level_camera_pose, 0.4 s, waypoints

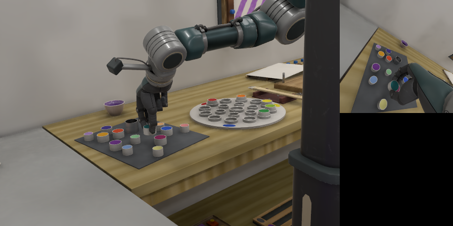R -71 307 859, -2 100 0, -34 0 94, 23, tips 15 28 124, 24 66 125, 6 66 125, -10 40 62, -21 40 56. Base. Camera 372, -2 31 95, 100 7 0
R482577465498600500466500594023t500500500i500500500m500500500r500500500l500500500 B500500500

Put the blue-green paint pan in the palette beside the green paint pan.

R504573476499600500467500594008t501521493i498490497m500488496r500501496l500501497
